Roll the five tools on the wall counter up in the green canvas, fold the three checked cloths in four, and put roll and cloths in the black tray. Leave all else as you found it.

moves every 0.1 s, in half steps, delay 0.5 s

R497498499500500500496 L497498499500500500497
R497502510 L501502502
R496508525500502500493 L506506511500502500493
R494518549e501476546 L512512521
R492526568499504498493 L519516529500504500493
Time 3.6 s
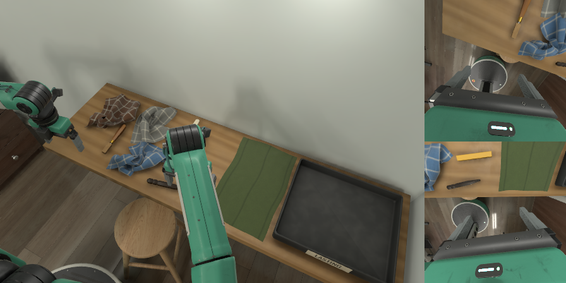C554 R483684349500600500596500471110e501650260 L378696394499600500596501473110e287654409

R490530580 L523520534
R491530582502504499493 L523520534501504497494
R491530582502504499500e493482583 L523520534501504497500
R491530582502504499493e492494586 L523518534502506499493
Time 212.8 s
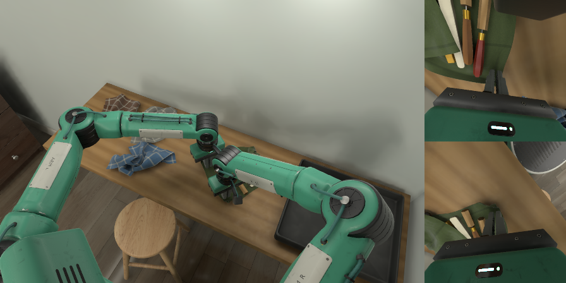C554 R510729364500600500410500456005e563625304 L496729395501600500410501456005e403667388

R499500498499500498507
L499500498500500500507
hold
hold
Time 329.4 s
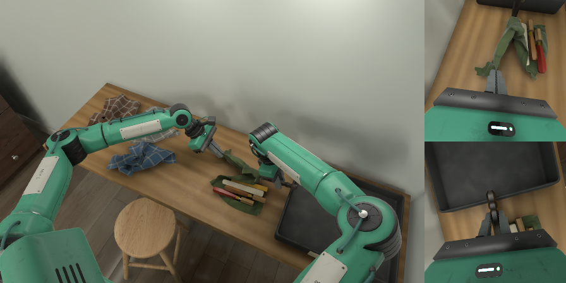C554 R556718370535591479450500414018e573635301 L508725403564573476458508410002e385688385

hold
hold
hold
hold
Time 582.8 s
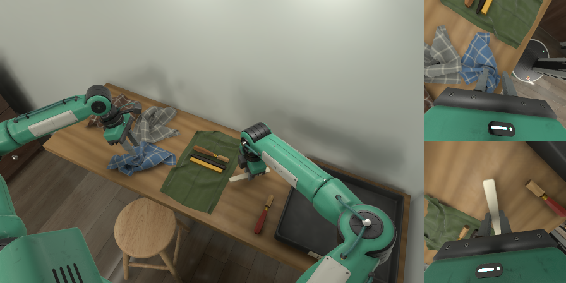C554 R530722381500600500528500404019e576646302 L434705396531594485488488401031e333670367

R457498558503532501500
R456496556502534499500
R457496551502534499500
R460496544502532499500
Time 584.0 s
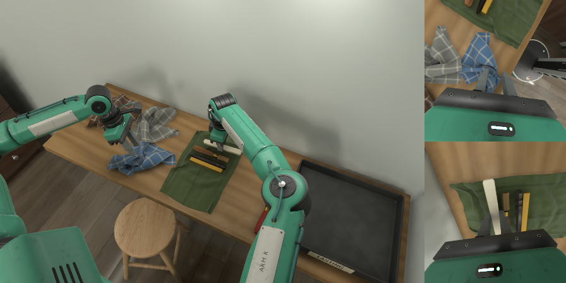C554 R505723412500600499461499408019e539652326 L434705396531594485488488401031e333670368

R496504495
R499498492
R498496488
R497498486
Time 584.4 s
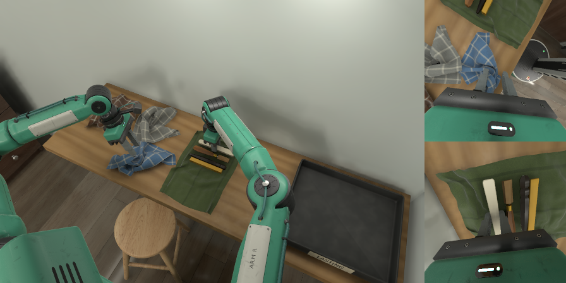C554 R501729415500600500457500410019e534657328 L434705396531594485488488401031e333670368

R495498485
R495498485
R495496485501500502500
R498498488
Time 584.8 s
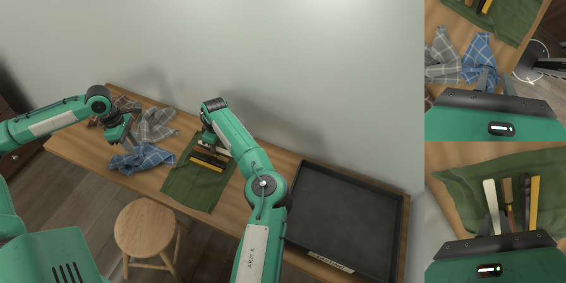C554 R500730415501600500457500410019e533658329 L434705396531594485488488401031e333670368

R499498490
hold
hold
hold
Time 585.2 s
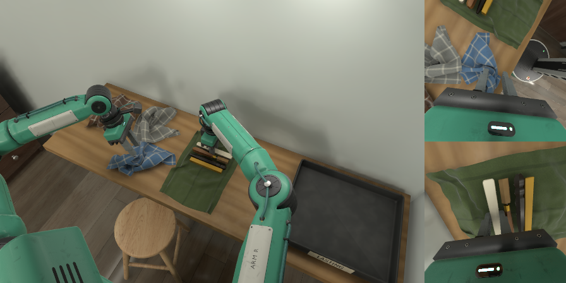C554 R499730412501600500457500410019e535656328 L434705396531594485488488401031e333670368

R499486496
R499476498
R501466497
R501464496
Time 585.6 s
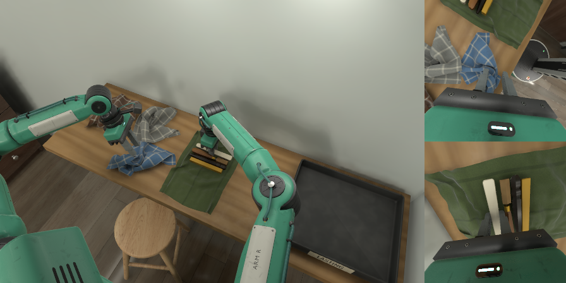C554 R499730411500600500457500410019e537656327 L434705396531594485488488401031e333670368

R496472489
R492480477
R482488460e516478492
R475490447
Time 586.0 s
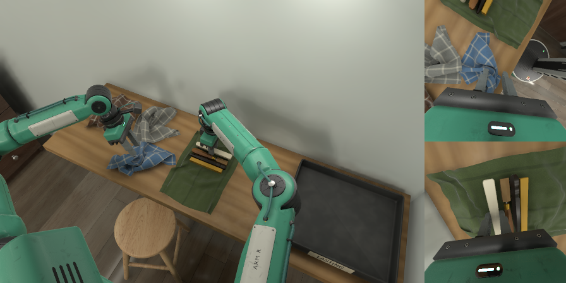C554 R499727411500600500457500410019e537654327 L434705396531594485488488401031e333670368

R476494449
R482498460
R487506469
R490510476
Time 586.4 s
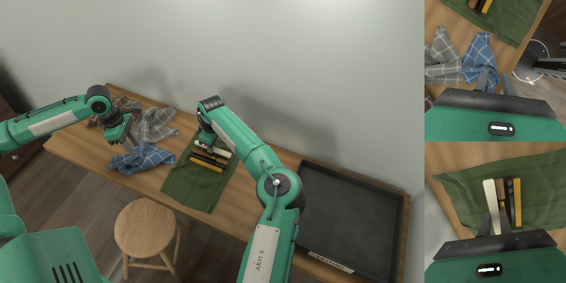C554 R497722407500600500457500410019e540649326 L434705396531594485488488401031e333670368

R493514481
R495514487
R497512492
R499508496
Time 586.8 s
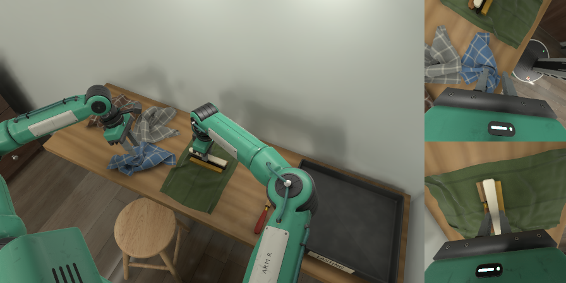C554 R493722399500600500457500410019e544646324 L434705396531594485488488401031e333670368

R501504496
hold
hold
hold
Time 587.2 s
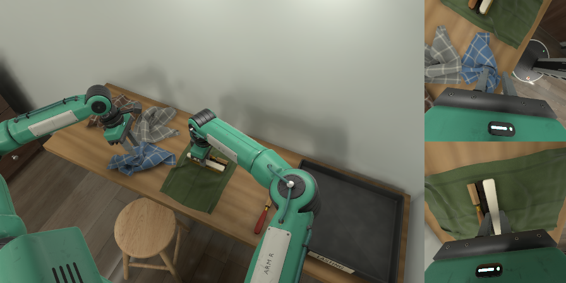C554 R491726396500600500456500410019e545647323 L434705396531594485488488401031e333670368

hold
hold
R499498498500500500509
hold
R501498497502500499510
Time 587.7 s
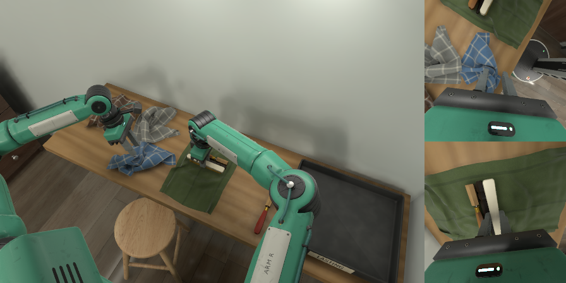C554 R491727396500600500457500410019e545647323 L434705396531594485488488401031e333670368

R501498497502500499507
hold
hold
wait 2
R501486496
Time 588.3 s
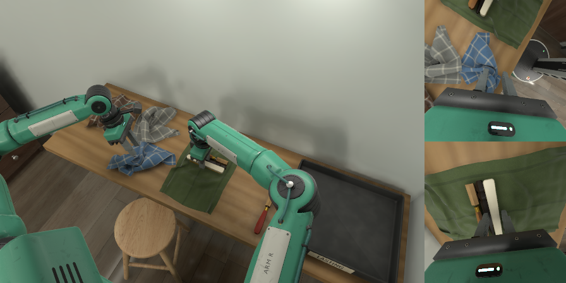C554 R491727396500600500457500410029e545647323 L434705396531594485488488401031e333670368

R501472496
R503458497
R505456496500502500500
R508464493500512500500
R511474490500522500500
R517480483501528502500
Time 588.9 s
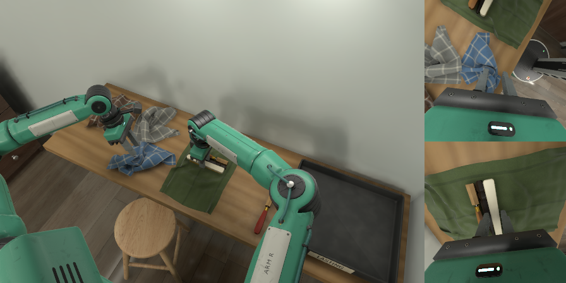C554 R491725396500600500457500410027e545647323 L434705396531594485488488401031e333670368

R526484476501532502500
R534486469500534500500
R538486463500534500503e532476476
R543486459500532500500
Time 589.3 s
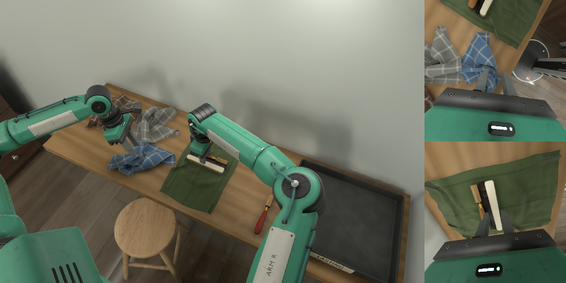C554 R492717395501600500452500412027e546642322 L434705396531594485488488401031e333670368

R546488456500532500500
R547492454500532500500
R549492453500534500500
R545492454500532500500
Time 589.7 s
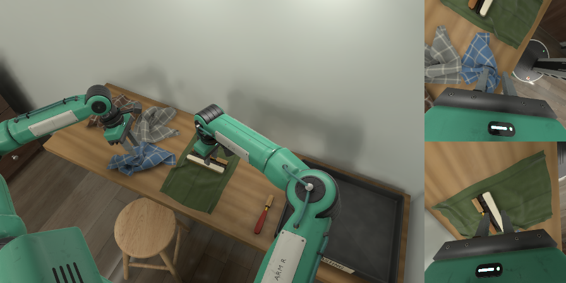C554 R498714390500600500433500426027e552639318 L434705396531594485488488401031e333670368

R545494454500532500500
R542496456498532501500
R540498458498534501500
R537498461500534500500e525486468
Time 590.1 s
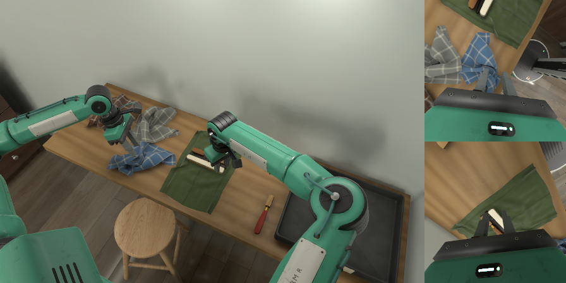C554 R507713382500600501417501444030e561633310 L434705396531594485488488401031e333670368

R535500462500532500500e523484469
R535500460500532500500
R535502460500532500500
R535504460500532500500
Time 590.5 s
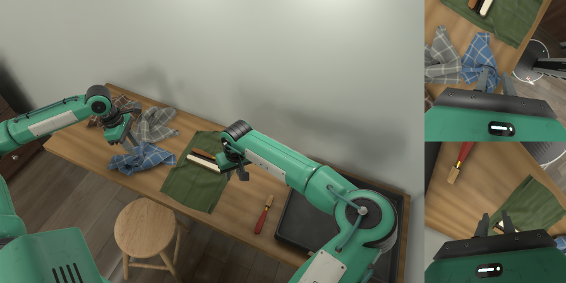C554 R517712373500600500406500466030e570630302 L434705396531594485488488401031e333670368

R535504460500534500500
R535504460500534500500
R534506458500532500500
R534508458500532500500
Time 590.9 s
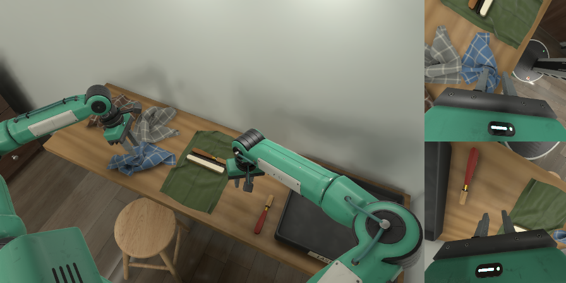C554 R525712364500600500400500492030e577626293 L434705396531594485488488401031e333670367

R533508461500532500500
R530510464500530500500
R525510468500526500500e512496475
R520508474500520500500
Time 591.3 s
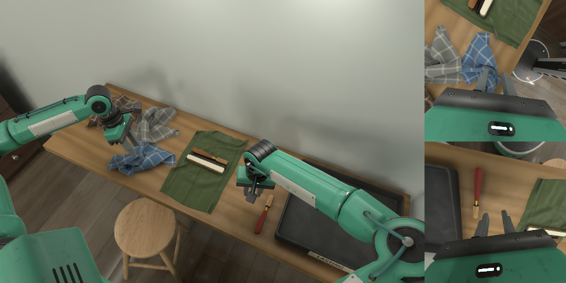C554 R531713357500600500401500514030e581625287 L434705396531594485488488401031e333670368

R512504481500512500500
R507502489500506500500
hold
hold
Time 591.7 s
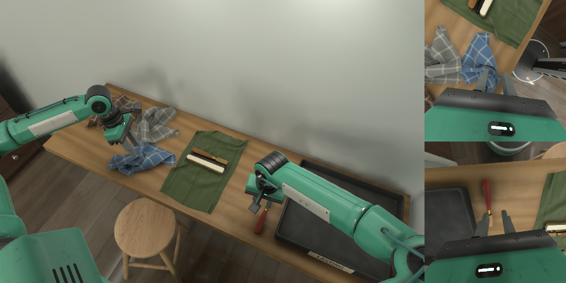C554 R538716349500600500407500538030e587625277 L434705396531594485488488401031e333670368

hold
R501508497
R503520497500502500500
R505534496500504500500e510532509
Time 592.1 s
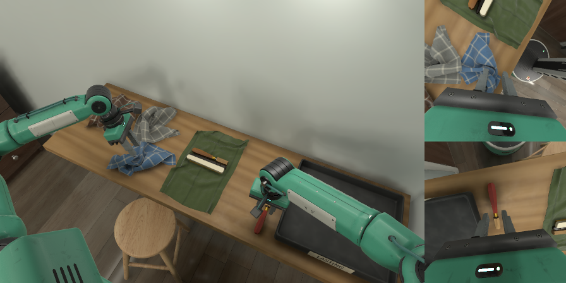C554 R540717347500600500410500543030e588624275 L434705396531594485488488401031e333670368

R505540496500504500500e515546507
R504542494e512542509
R502538495500502500500
R503526497502502499500
R501518497
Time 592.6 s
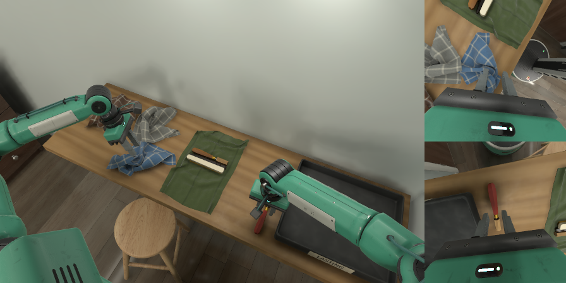C554 R541720347500600500410500544030e588626276 L434705396531594485488488401031e333670368

R501508497500502500500
hold
hold
hold
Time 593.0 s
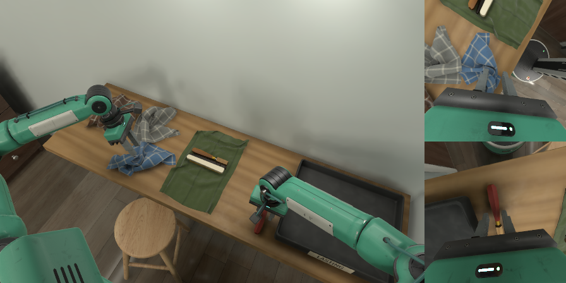C554 R541729346500600500411500546030e590634277 L434705396531594485488488401031e333670368

R499498498500500500495
hold
hold
R501500497502500499495
hold
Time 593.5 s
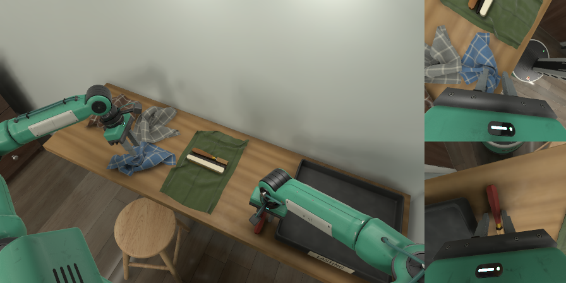C554 R541730346500600500412500547030e590634278 L434705396531594485488488401031e333670368

R501498497500500500495
hold
hold
R499498498500500500495
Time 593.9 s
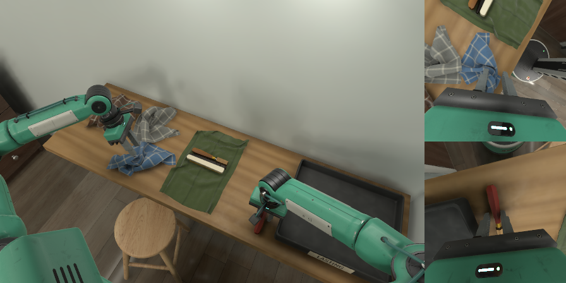C554 R541730346500600500412500547020e590634278 L434705396531594485488488401031e333670368

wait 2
R499486498500498500500
R497472499500496500500
R494458502500494500500
R491452505500492500500
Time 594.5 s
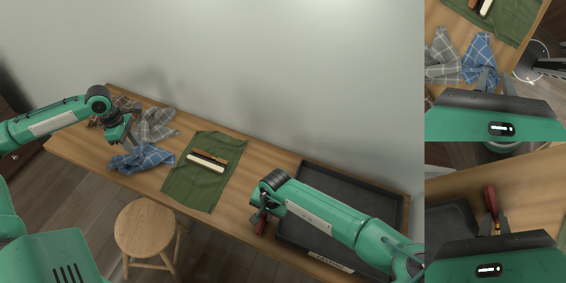C554 R541730346500600500412500547017e590634278 L434705396531594485488488401031e333670368

R489456510500488500500
R488468513500482500500
R483478519501476502500
R479484524500470500500
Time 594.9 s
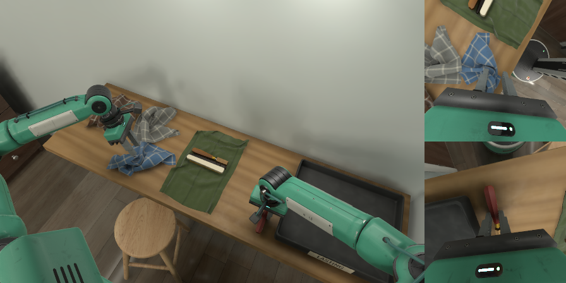C554 R541727346500600500411501545017e590633277 L434705396531594485488488401031e333670368

R473486531500466500500
R468486537502466499500
R465488540502466499500e471500544
R465490544500466500500e467502550
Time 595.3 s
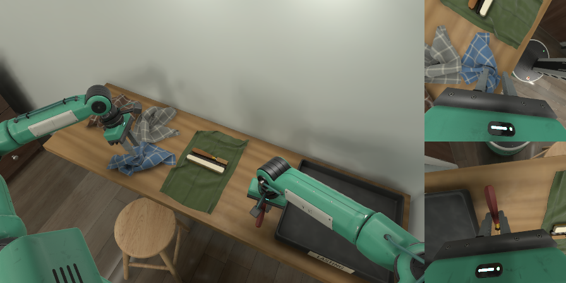C554 R539719349500600500406500535017e589630277 L434705396531594485488488401031e333670368

R463492547500466500500
R462492547501466502500
R462494547501466502500
R463494545502468499500
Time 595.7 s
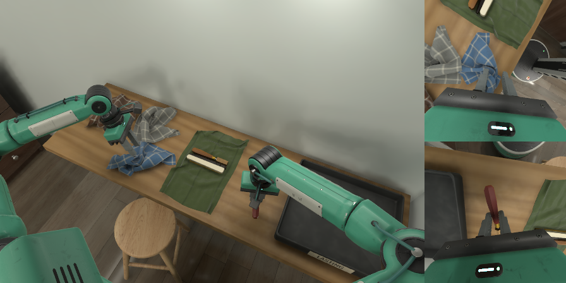C554 R532716358500600500400500509017e583630286 L434705396531594485488488401031e333670368

R464496542502468499500
R464498542500466500500
R467498544500466500500
R467500544502466499500
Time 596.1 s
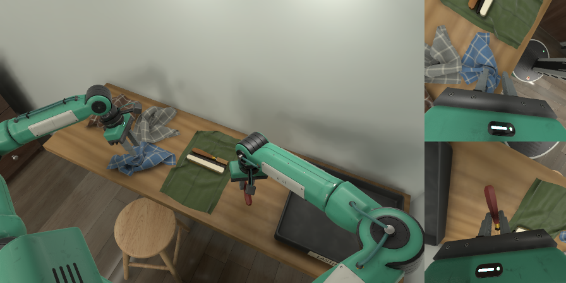C554 R525715367500600500401500487017e578631293 L434705396531594485488488401031e333670368

R465500544502466499500
R463500545500466500500
R463502545500466500500
R463502545500466500500
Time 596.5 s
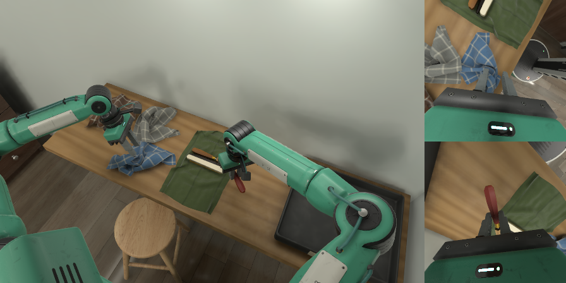C554 R517714377500600499407500463017e571634303 L434705396531594485488488401031e333670368

R464504542502466499500
R467504539502466499500
R470504536501468502500
R475506530501468502500
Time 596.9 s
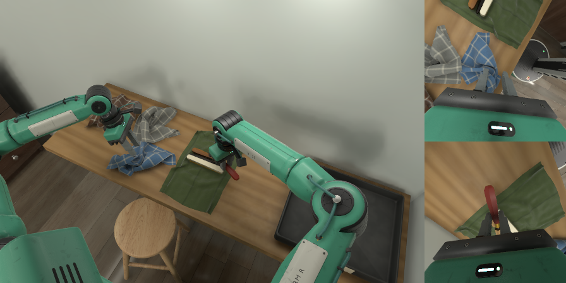C554 R509715386500600499419500441017e563638311 L434705396531594485488488401031e333670368

R478508522502470499500
R480512515502474499500
R484524510500482500500
R488534508500490500500
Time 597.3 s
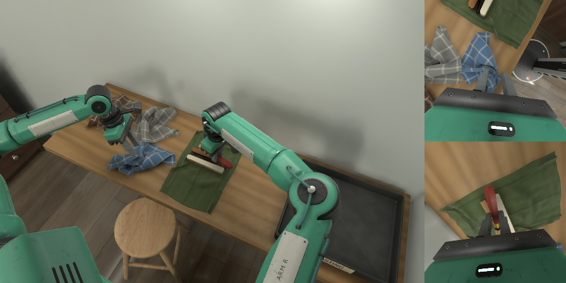C554 R501716396500600500437500423017e553642318 L434705396531594485488488401031e333670368

R493532505
R497524499500498500500
R501514497e492506503
R501508497
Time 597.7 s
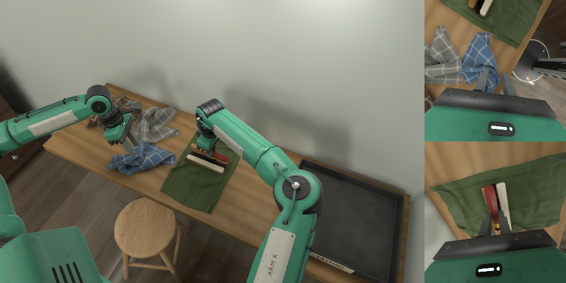C554 R496719401500600500453500412017e547646322 L434705396531594485488488401031e333670368

hold
R501500496
hold
R501498497
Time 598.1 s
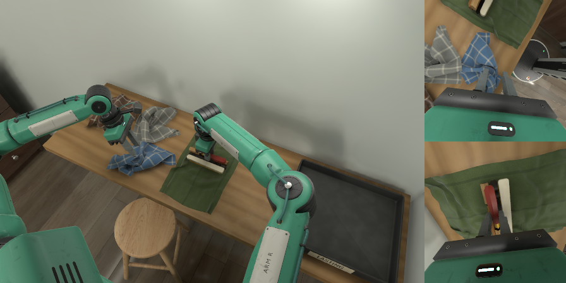C554 R495725402500600500456500410017e544650324 L434705396531594485488488401031e333670368

hold
hold
hold
R501498497
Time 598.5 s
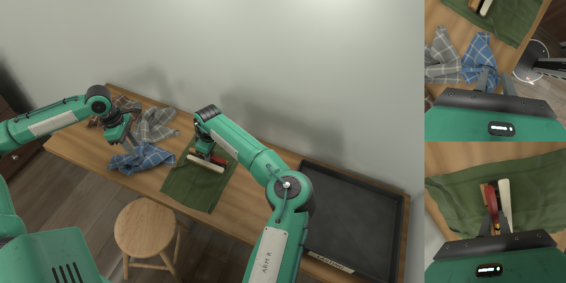C554 R495726402500600500456500410017e544650324 L434705396531594485488488401031e333670368

hold
R502500499
R502500499
R502500499
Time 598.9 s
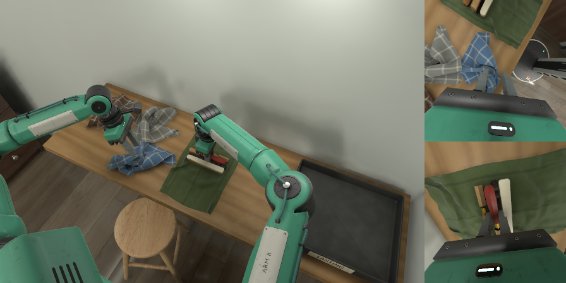C554 R495726402500600500456500410017e544650324 L434705396531594485488488401031e333670368

R502502499
R502502499
hold
hold
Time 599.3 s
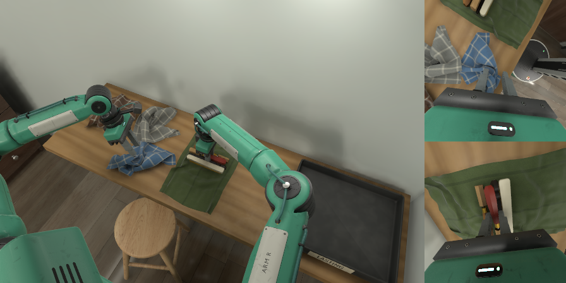C554 R495726402500600500456500410017e544650324 L434705396531594485488488401031e333670368

R501498497
hold
hold
hold
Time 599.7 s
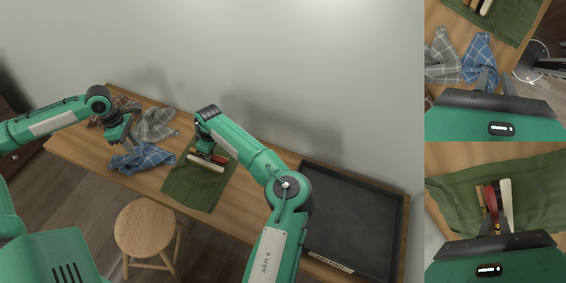C554 R495727403500600500456500410017e543651325 L434705396531594485488488401031e333670368

hold
hold
hold
R501498497500500500510
R501498497500500500504
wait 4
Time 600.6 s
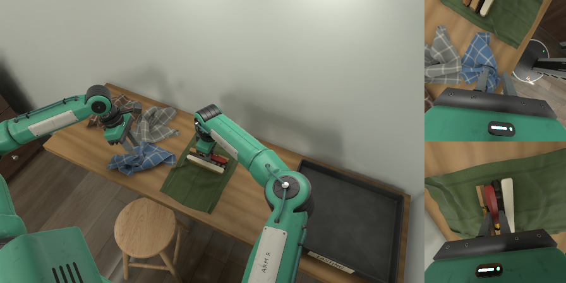C554 R496727403500600500456500410017e543651325 L434705396531594485488488401031e333670368

hold
hold
hold
R501492497
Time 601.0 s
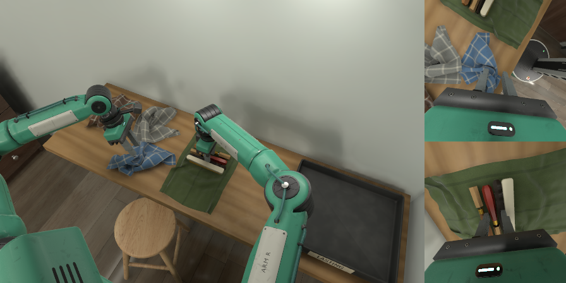C554 R496727403500600499456500410021e543651325 L434705396531594485488488401031e333670368

R499486496
R499478496
R499474496502500499503
R499474496
R499478496
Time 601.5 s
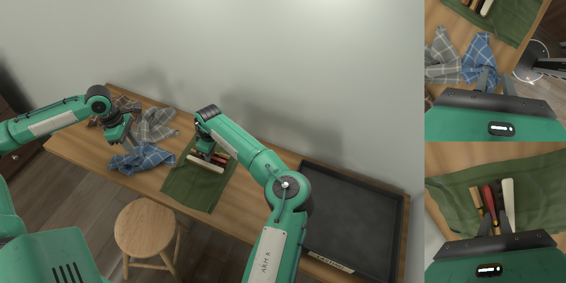C554 R496727403500600499456500410021e543651325 L434705396531594485488488401031e333670368

R499482496
R499486498
R501492497
hold
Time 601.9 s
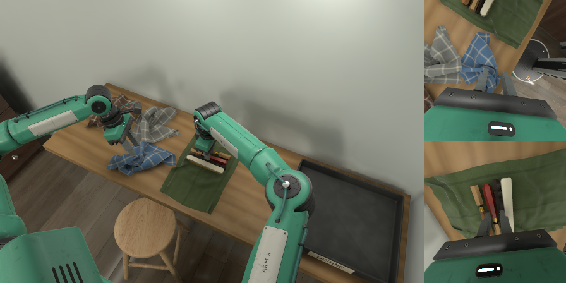C554 R495723403500600500456500410024e543649324 L434705396531594485488488401031e333670368

hold
hold
R505502507
R510506516500498500500
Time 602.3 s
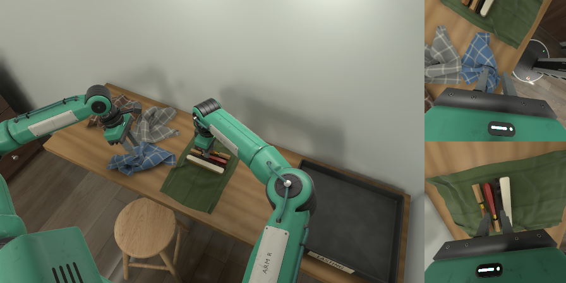C554 R495719403500600500456500410024e543647324 L434705396531594485488488401031e333670368

R516510526500496500500
R517512530500496500500
R516514526500496500500
R512516517500496500500
R507516508500496500500
